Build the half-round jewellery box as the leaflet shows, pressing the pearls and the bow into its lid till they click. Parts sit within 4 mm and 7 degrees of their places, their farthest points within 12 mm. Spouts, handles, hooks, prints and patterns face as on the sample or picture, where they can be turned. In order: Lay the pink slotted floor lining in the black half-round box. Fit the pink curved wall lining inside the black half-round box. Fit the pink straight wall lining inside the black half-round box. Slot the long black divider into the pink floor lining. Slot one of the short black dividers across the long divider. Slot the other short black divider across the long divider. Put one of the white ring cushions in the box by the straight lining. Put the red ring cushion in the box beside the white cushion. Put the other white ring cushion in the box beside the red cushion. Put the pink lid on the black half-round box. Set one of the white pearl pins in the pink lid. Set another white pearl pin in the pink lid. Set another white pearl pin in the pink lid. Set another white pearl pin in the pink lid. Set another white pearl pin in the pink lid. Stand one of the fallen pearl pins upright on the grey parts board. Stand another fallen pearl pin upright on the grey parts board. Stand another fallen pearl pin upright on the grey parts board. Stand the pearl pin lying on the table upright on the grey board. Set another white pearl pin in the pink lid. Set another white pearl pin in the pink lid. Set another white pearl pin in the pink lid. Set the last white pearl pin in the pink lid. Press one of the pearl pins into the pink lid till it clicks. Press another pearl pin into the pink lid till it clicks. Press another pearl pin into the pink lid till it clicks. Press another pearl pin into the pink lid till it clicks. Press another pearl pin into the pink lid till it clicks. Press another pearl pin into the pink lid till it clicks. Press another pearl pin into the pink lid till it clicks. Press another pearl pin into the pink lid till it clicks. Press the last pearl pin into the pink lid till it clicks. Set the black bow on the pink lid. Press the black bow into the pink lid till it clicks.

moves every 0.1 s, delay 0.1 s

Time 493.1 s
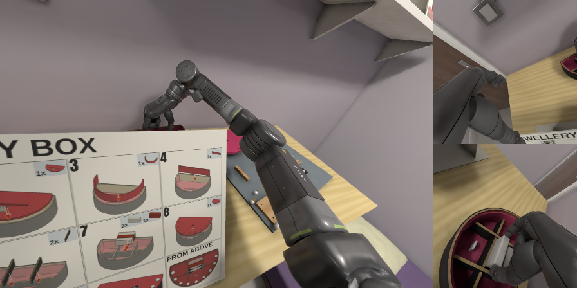C536 R462577358498600500416498446035t515513624i515581626m506544572r491541564l479539558e542549331 L430494284500600500561500421096t515512623i523394624m506394625r490460566l479461560e414498215 E462522

R500506499
hold
hold
hold
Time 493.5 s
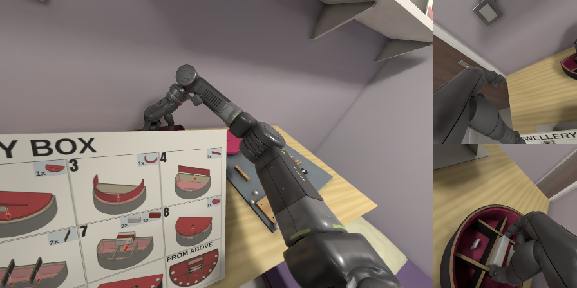C536 R462579358498600500416498446035t515513624i515581626m506544572r491541564l479539558e542551331 L430494284500600500561500421096t515512623i523394624m506394625r490460566l479461560e414498215 E462522

Ri500499500
Rt500501500
Rt500499500i500501500
Rt500498500i500501500
Rt500497500i500502500
Rt500497500i500503500
Rt500494500i500506500
Rt500493500i500507500m500500501r500500501l500500501
Rt500494500m500500502
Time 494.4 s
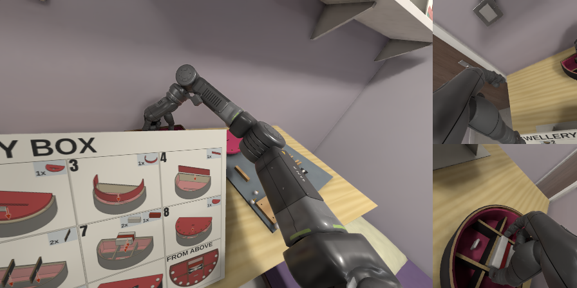C536 R462579358498600500416498446041t515508624i515586626m506544572r491541564l479539558e542551331 L430494284500600500561500421096t515512623i523394624m506394625r490460566l479461560e414498215 E462522

Ri500503500r500499501l500500502
hold
Rr500500501
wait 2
R500498498
